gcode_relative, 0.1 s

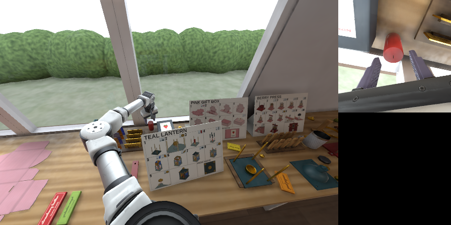R 888 57 93, 14 6 -99, -48 88 -1, 56. Base. Head -7 39. Camera 255 -10 674, 77 -9 -63, -12 -99 0

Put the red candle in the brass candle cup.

G91 G1 X0.0 Y0.3 Z-6.9
